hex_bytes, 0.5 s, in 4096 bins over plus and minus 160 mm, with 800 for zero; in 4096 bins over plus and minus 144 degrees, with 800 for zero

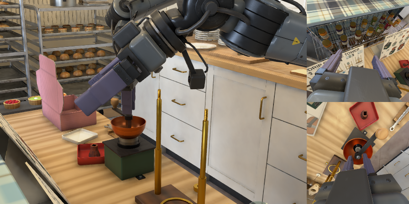R -70 361 1060, -1 100 0, 16 0 99, 32. L -88 161 541, -76 64 1, 2 0 100, 94. Base. Camera 564, 0 31 95, 100 -1 0

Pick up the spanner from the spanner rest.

7D0B798067F584A88DA8E800800800800800800000800800800
